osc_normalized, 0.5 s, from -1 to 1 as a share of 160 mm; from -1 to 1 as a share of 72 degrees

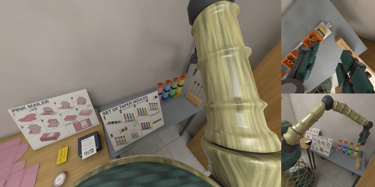R 811 -565 304, 1 0 -100, -64 -77 0, 47. Base. Camera 133 -13 721, 73 -11 -67, -15 -99 0

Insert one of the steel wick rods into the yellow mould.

[-0.464, -0.316, -0.075, 0.001, 0.001, 0.565, 0.48, 0.000, 0.000, 0.000]
